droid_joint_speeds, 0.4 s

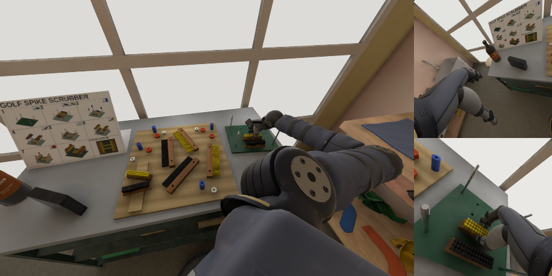R joints 113 129 -122 102 52 -47 35, 251 -691 49, 0 0 -100, 68 -74 0, 17, tips 15 30 124, 24 63 125, 6 63 125, -10 43 56, -22 42 51. L joints 4 118 36 118 110 -79 43, 400 303 462, 0 0 -100, -100 0 0, 96, tips 15 12 123, 21 -106 124, 4 -106 125, -13 -107 122, -28 -104 102. Torso joints 777. Base. Head -52 44. Camera 100 -65 604, 44 -57 -70, -79 -61 0

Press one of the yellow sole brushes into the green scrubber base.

[0.03, -0.02, -0.09, -0.06, -0.03, 0.07, 0.02, 0.98, -0.001, 0.009, -0.001, -0.002, -0.004, -0.001, 0.000, -0.003, 0.000, 0.000, 0.000, 0.000, 0.000, 0.000, 0.000, -0.02, 0.02, 0.01, 0.00, 0.01, 0.01, 0.01, 0.00, 0.000, 0.000, 0.000, 0.000, 0.000, 0.000, 0.000, 0.000, 0.000, 0.000, 0.000, 0.000, 0.000, 0.000, 0.000, 0.000, 0.000, 0.000, 0.000, 0.00, 0.00]
